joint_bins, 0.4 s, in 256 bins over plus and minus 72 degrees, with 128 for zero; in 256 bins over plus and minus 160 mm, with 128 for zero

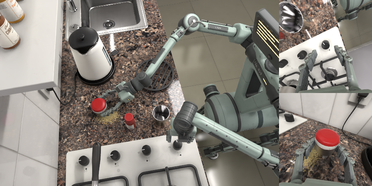R joints 111 10 -122 64 -128 30 79, 879 11 31, 90 22 -38, 24 -97 0, 71. L joints 132 40 -111 78 -61 103 -66, 568 246 105, 0 0 -100, -98 21 0, 63. Torso joints 231. Camera 700 476 940, -1 -49 -87, -99 15 -7

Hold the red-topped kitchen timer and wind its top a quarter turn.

140 142 131 162 117 144 143 135 133 118 122 118 136 129 169 199 129
